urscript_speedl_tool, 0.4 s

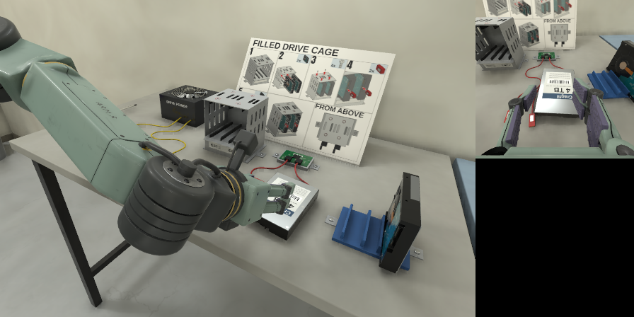R 60 279 373, 49 46 74, 84 0 -55, 65. Base. Camera 368, 2 51 86, 100 -4 0

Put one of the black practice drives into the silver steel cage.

speedl(in_tool([-0.049, 0.014, 0.017, -0.06, -0.17, 0.03]), a=5)
rq_move(1)
set_base([0.000, 0.000, 0.000])
